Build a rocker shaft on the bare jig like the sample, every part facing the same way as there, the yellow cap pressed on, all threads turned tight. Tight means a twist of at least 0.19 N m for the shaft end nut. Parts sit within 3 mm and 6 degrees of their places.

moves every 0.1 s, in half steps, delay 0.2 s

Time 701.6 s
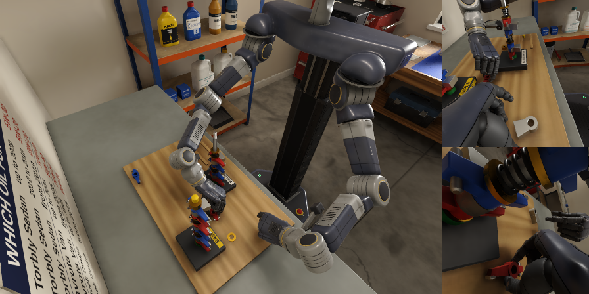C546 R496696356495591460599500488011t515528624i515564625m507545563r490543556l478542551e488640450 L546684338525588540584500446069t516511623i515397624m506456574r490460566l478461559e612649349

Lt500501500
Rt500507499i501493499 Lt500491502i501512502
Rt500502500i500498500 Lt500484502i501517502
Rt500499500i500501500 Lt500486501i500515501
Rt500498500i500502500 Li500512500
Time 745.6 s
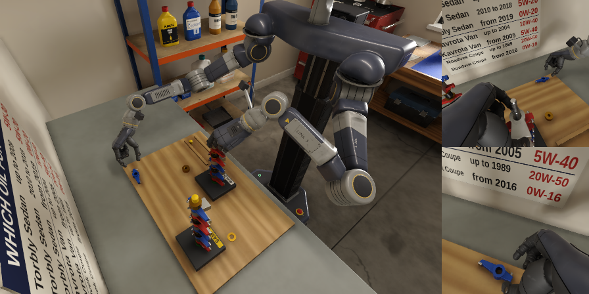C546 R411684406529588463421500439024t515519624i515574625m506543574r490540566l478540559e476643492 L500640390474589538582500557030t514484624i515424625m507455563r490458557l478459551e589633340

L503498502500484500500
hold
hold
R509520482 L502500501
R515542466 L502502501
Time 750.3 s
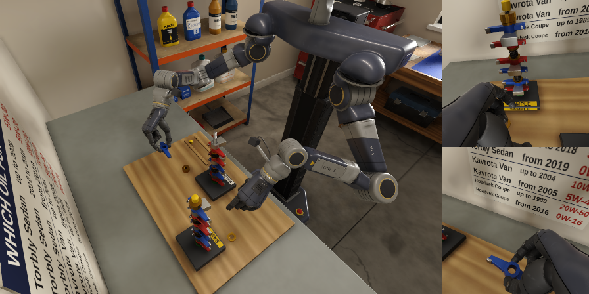C546 R453652396531588465426499433011t515528624i516563625m506545563r490543556l478542551e477643500 L514669350460588524550500587041t515492624i515415626m507457574r490460566l479461560e621652354

R578424493500492497500e477462481 L514568451498468499500e501530538
R576424491500494500500 L512558457498476499500e502522531
R574424490500496500500 L512546467500486500500e503514520
R574432487500496500500 L510528480500492500500e503506510
R572448484500494500500 L506510492
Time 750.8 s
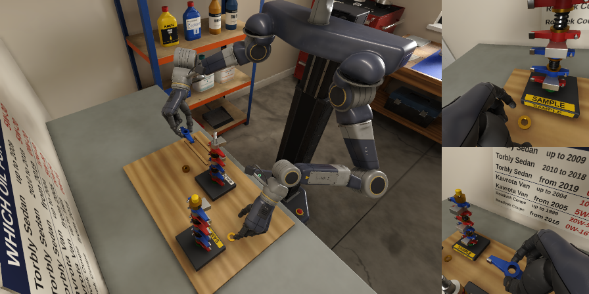C546 R474632395533588467429500429011t515528624i516563625m506545563r490543556l478542551e471634496 L517686336455588511524500597041t515492624i515415626m507457574r490460566l479461560e624661365

R562464484
R550480487
R532490491
R514496498
hold
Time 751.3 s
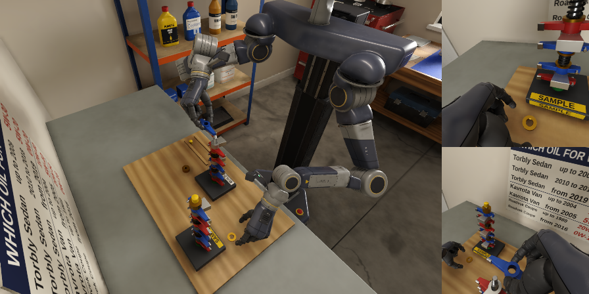C546 R490621391534588468431500427011t515528624i516563625m506545563r490543556l478542551e467624486 L518689334454588510521500598041t515492624i515415626m507457574r490460566l479461560e624661366

Ri501491497
hold
hold
hold
R499500502 L499498502
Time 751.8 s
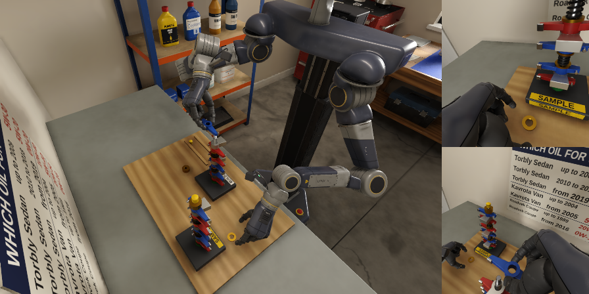C546 R491621391534588468431500427011t515528624i516564625m506545563r490543556l478542551e467624485 L518689334455588510522500598041t515492624i515415626m507457574r490460566l479461560e624661366

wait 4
Lt500502501i500497501
Lt500508501i500490500
Lt500515500i500485499
Lt500516498i500485498
Lt500512498i500489498
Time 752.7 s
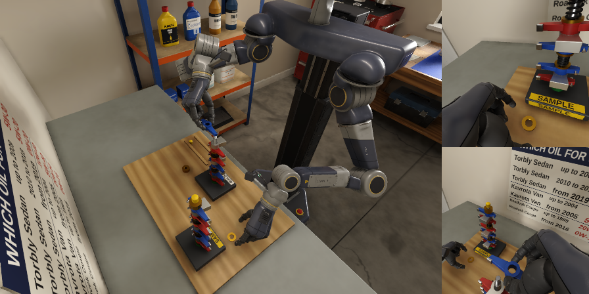C546 R490621391534588468431500427011t515528624i516564625m506545563r490543556l478542551e468624485 L518689334455588510522500598047t515495625i515411626m507457574r490460566l479461560e624661366

hold
hold
hold
R517500500 L500502500t500496501i500504501
R530504497 L499504502t500488502i500511502
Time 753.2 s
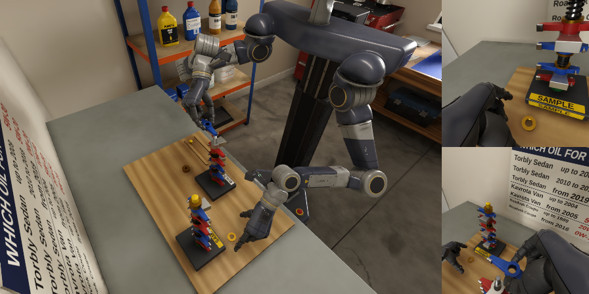C546 R490621391534588468431500427011t515528624i516564625m506545563r490543556l478542551e468624485 L518689334455588510522500598072t515513623i515394624m507457574r490460566l479461560e624661366

R531506495 L497504500t500487501i500511501
R525506496 L497504500t500488498i500513495
R514508501 L497504500t500490493i500511490
R506510502 L497504500t500489486i501514483
R500516503 L496504502t500489485i501511487
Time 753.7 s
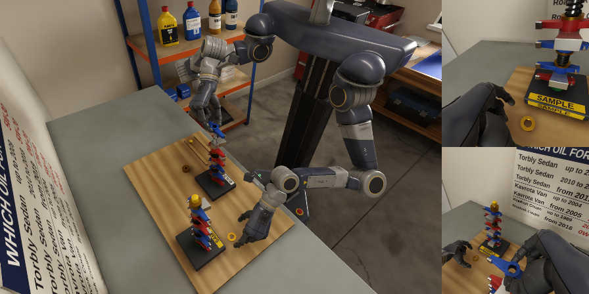C546 R496623389534588468431500427011t515528624i516564625m506545563r490543556l478542551e468624482 L517690334455589510522500598048t515497623i515412623m507457574r490460566l479461560e623662366

R500522503e503514512 L498504503t501488489i501509493
R502524501500498500500e503512512 L499504502t499497498i500501499m500500499
R502524501500496500500 L497504500t500499498i500502500m499500500
R502530501500494500500 L497504500t500499498
R500536503498492499500 L497504500t501496498i501504499m500500499r500500499l500500499
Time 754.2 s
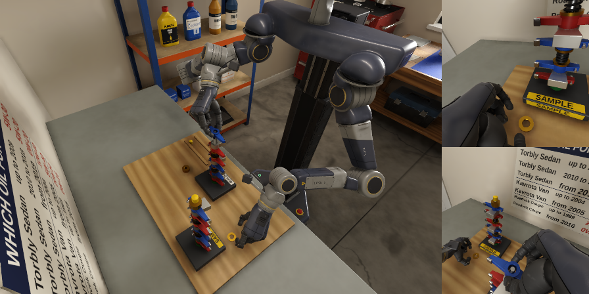C546 R497629389534588468432500427011t515528624i516564625m506545563r490543556l478542551e469627484 L516692334455588510522500598027t516482609i516425608m507457574r490460566l479461560e623662366

R500532503500494500500 L497504500i500501499m500499500r500499500l500501500
R502522501500496500500 L497504500i500502499
R502510501 L499504502i500499500m500500501r500500501
L499504502i500502500m500501500r499500500
L497504500i500499501l500499500
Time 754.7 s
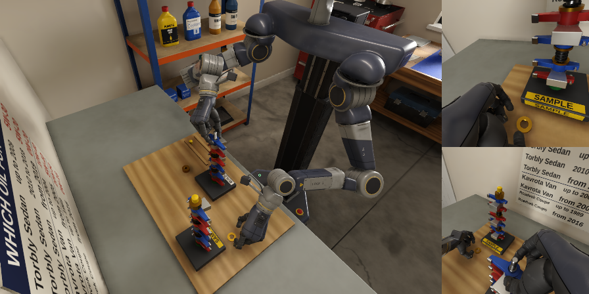C546 R496637389536588470436500423011t515528624i516564625m506545563r490543556l478542551e471634487 L515693334455588510522500598022t516479606i517428607m506456574r490459566l479461560e622662366

L497504500
L497504500
L497504500m500499500r501500500
L497504500
L496506502
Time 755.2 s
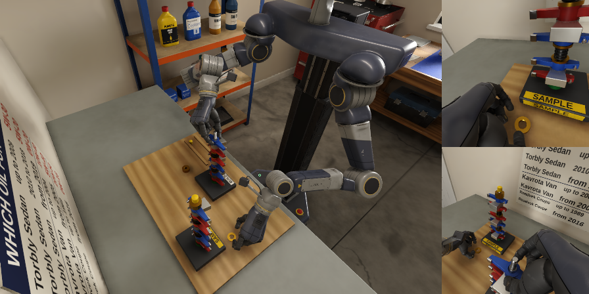C546 R496637389536588470436500423011t515528624i516564625m506545563r490543556l478542551e471634488 L514695333455589510522500598022t516479606i517427608m506457574r490459566l478461560e620663366

L492516504
L488526506
L489524504
L496516502
L502508501
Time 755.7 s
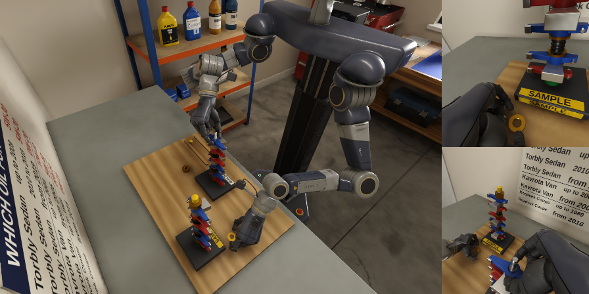C546 R496637389536588470436500423011t515528624i516564625m506545563r490543556l478542551e471634488 L511700334455589510522500598022t516479606i517427608m506456574r490459566l478461560e618664368

R503500502
L502502501
Lt500501500
R502498501
hold
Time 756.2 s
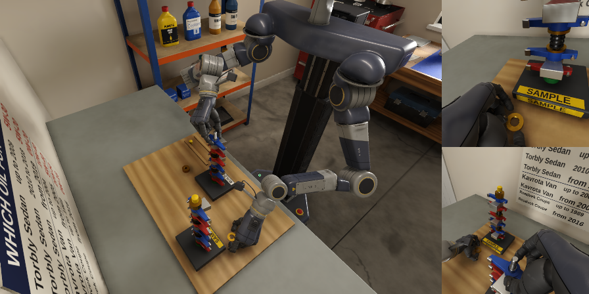C546 R497637390536588470436500423011t515529624i516564625m506545563r490543556l478542551e471635488 L511701334454588510522500598022t517479606i517427608m506456574r490459566l478461560e618664368

Li499499500
hold
Rt501507499i501493499 Lt500495500i500505500
Rt500502500i500498500
Rt500499500i500501500
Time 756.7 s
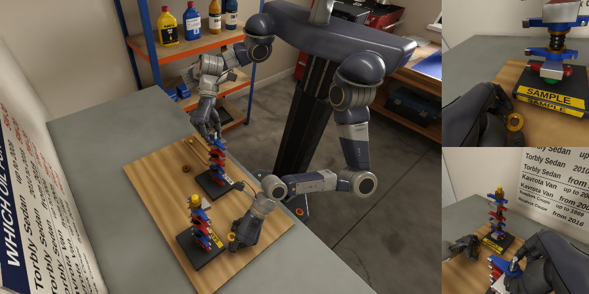C546 R497637390536588470436500423011t515528624i516564625m506545563r490543556l478542551e471634488 L511701334454588510522500598022t517479606i517427607m506456574r490459566l478461560e618664368

Rt500497500i500502500 Li501505500
Rt500496500i500503500
Rt500495500i500505500m500500501r500500501l500500501 Lt500498500i501505500
Rt500494500i500506500m500499505r500500503l501498504 Lt500499500i499500500
Ri500505500m500498507r500499504l500499503 Li500502499
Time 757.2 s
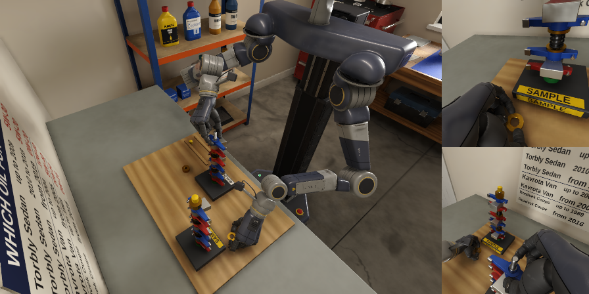C546 R497637390536588470436500423016t515525624i515568626m506545563r490543556l478542551e471634488 L511701334454588510522500598015t517475606i518435608m506456574r490459566l478461560e618664368

Ri500503500m500499507r500498507l501498505 Lt500496499i501504498m500500497r500500497l501500497
Rm500500506r500499504l500500503 Li501505498
Ri500501500r499501503l500500503 Lt500495498i501506498m500500497r500500497
Rm500500503r500500502l500500502 Lt499495498m500500497r500500497l500500498
Rr500500502 Li501507498m500500497l500500498
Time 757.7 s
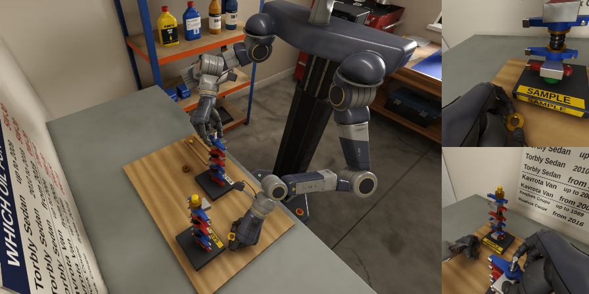C546 R497637390536588470436500423024t515520624i515574625m506543572r490541563l478540557e471634488 L511701334454588510522500598014t518474607i518434608m506456571r491459563l479461557e618664368

Lm500500497r499500497l500500498
Rr500499501l501500501 Lm500500497r499500497l501499498
R502496501r500499501 L502500501
R502488501 L502494501m500500497r500499497l500499498e500494490
R498480503l500499501 L502488501
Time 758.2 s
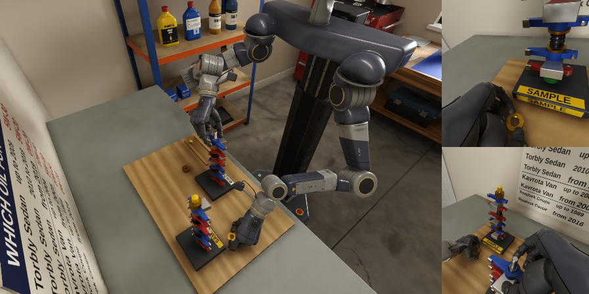C546 R497636390536588470436500423024t515520624i515574626m506543574r490541565l479540559e471634488 L511701334454588510522500598014t518474607i518434608m506456567r490460559l479460554e618664368

R486480512502498501500 L502482501t499497498i501505497m500500497r500499498l500499498
R472484524502494504500 L500476503t499499499i500503498m500499499r500498499
R454496536504488508500 L501468506500502500500m500500501r500499501l500500501
R439512542509480512500e500496547 L499460512500506500500m500500503r500500502
R431534543511476516500e505502551 L496448519500512500500r500501503l500501502
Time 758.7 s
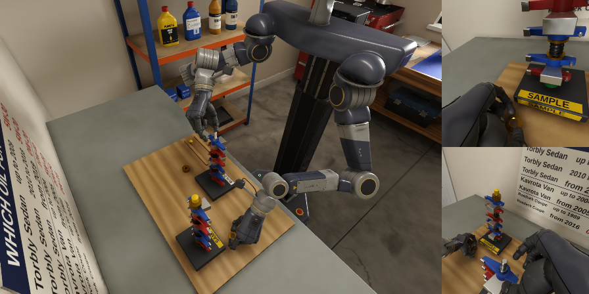C546 R492633393535589472439500421024t515520624i515574626m506543574r490540566l479539560e470632489 L511697334455588510522500598013t517473607i518435608m506455563r490458556l478459551e618663366

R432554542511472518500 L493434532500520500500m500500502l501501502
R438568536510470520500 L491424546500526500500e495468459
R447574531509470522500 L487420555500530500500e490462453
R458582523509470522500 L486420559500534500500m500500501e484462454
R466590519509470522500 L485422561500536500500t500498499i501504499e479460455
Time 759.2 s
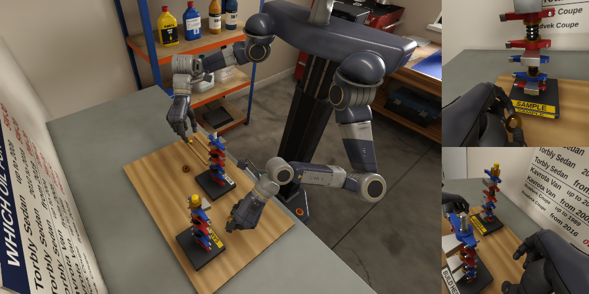C546 R472648404524597490462500407024t515520624i515574626m506543574r490540566l479539560e473636503 L509678344458589519541500591013t517474607i517435608m506456567r490459560l479460554e617656357

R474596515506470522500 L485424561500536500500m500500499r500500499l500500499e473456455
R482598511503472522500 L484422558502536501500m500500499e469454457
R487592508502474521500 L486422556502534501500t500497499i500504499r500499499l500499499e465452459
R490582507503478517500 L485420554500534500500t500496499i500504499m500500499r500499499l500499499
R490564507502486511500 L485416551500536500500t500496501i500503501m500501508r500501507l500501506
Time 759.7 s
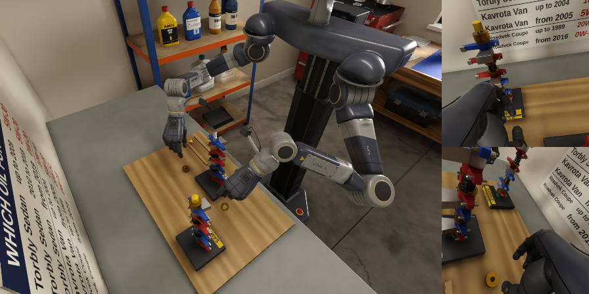C546 R464674408506600499489500401024t515520624i515574626m506543574r490540566l479539560e480645507 L504657361466589532568500573009t517471606i518439607m506456566r490459559l478460553e610644345

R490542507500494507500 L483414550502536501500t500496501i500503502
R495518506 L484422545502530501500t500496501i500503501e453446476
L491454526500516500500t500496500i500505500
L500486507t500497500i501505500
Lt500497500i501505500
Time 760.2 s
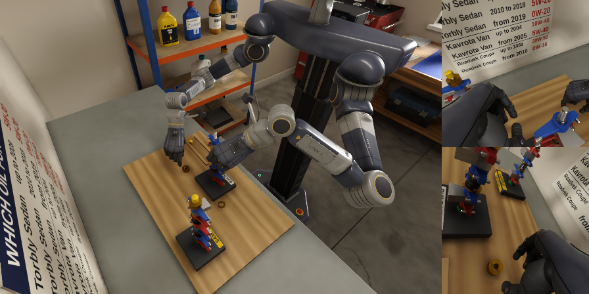C546 R461684409500600500495500400024t515520624i515574626m506543574r490540566l479539560e483648508 L500637372476589539586500552000t517465607i519444608m506457574r490460566l478461559e599630337

L503500500500500500500t500503500i499494500
L504510498t500512500i498484500
L508524493t500514500i498483499
L511540486t499510499i498487499
L517554477499502502500t499506500
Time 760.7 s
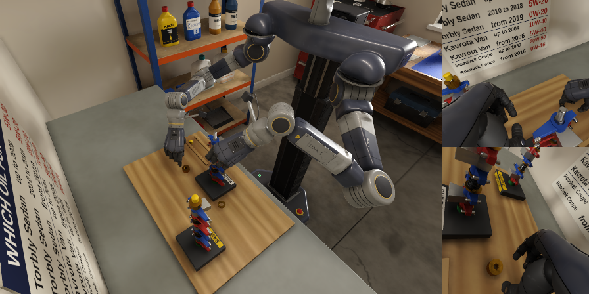C546 R461684409500600500495500400024t515520624i515574626m506543574r490540566l479539560e483648508 L501640372477589540586500551013t517473607i518434608m506457574r490459566l478461559e600632338

L518570476e547544524
L518582476500502500500e547546530
R502500501 L515588479502504501500e544548535
L512590484502504501500
L512592487500504500500
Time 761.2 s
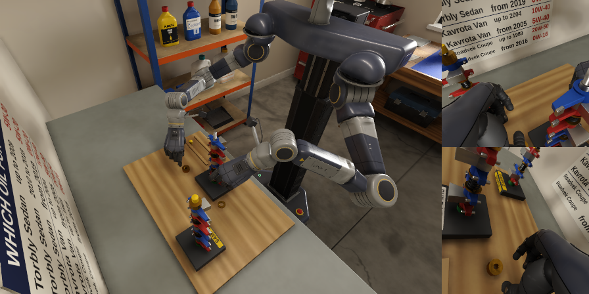C546 R462684409500600500495500400024t515520624i515574626m506543574r490540566l479539560e483648508 L505660365477588541587500549022t516479607i517427607m506457574r490459566l478461559e612644346

L512592487
L511584488500502500500e522528531
L509572492500502500500e516518522
L506556492500502500500
L505540494
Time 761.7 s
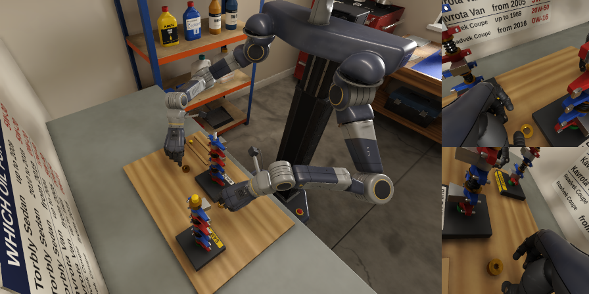C546 R462684409500600500495500400024t515520624i515574626m506543574r490540566l479539560e483648508 L507682362478588542588500547022t516479607i517427607m506457574r490459566l478461559e619653354

L504522498
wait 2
L502498501
hold
Rt500497501i500504501m500500503
Rt500488502i502514502m499504520
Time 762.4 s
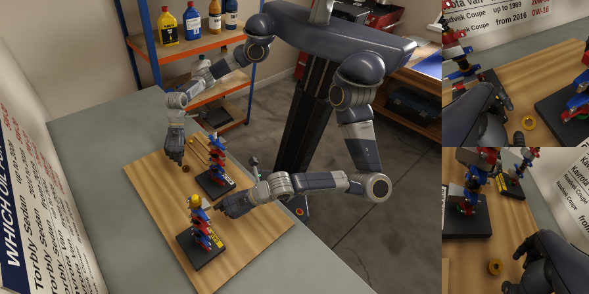C546 R462684409500600500495500400024t515520624i515574626m506543574r490540566l479539560e483648508 L508689361478588542589500546022t516479607i517427607m506457574r490459566l478461559e620656357

Rt500477501i504521501m498526542
Rt500474498i506524498m499550544
Rt500481497i506517497m501557528
Rm502533509
Rt500496499m501518500
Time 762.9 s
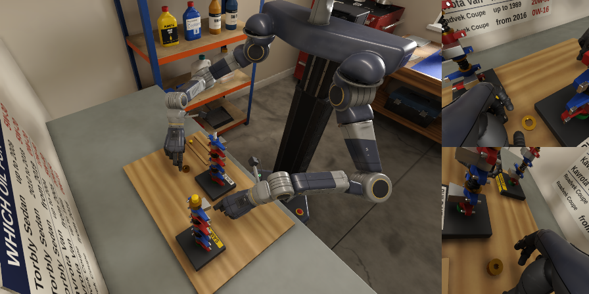C546 R462684409500600500495500400089t515492624i521602625m505589625r490540566l479539560e483648508 L508689361478588542589500546022t516479607i517427607m506457574r490459566l478461559e620656357

hold
Rt500502501i501497501m500497500 L500502503
Rt500511501i501488501m500488500 L489520512
Rt500512501i500488501m500488500 L476542522
Rt500512501i500490500m500488500 L476548522
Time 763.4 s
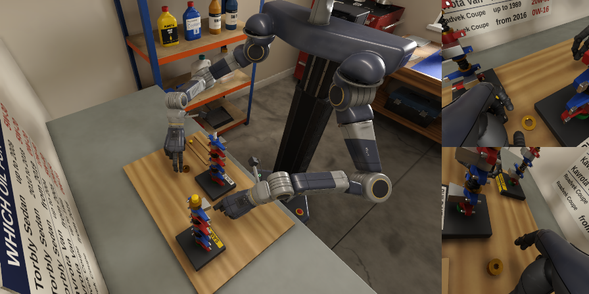C546 R462684409500600500495500400096t515489623i524603625m506602625r490540566l479539560e483648508 L508690361478588542589500546022t516479607i517427607m506457574r490459566l478461559e620656357

Ri500491499m500488500 L486540519
Ri500490500m500488500 L495526514
Rt500503498i500490500m500490500 L501514506
Rt500507499i500495500m500495500 L502508501
Rt500509500i500496500m500497500
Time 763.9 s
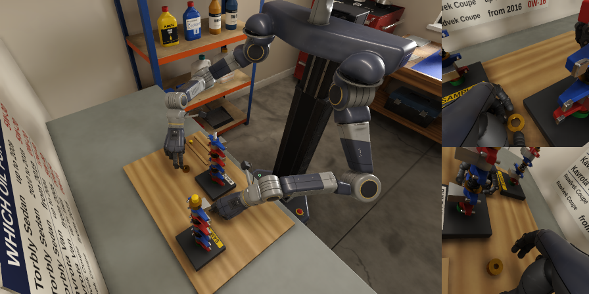C546 R461684409500600500495500400064t515503625i524584626m506582625r490540566l479539560e483648508 L503700366478588542589500546022t516479607i517427607m506457574r490459566l478461559e616660361

Rt500506500i500499500m500499500 L502502501
Ri500496500m500496500l500500499
Ri500498500m500499500l501500500
Rt500504500i500498500
Rt500505500i500498500m500499500 Lt500497500i500503500
Rt500501500i500499500m501500500 Lt501495500i501505500
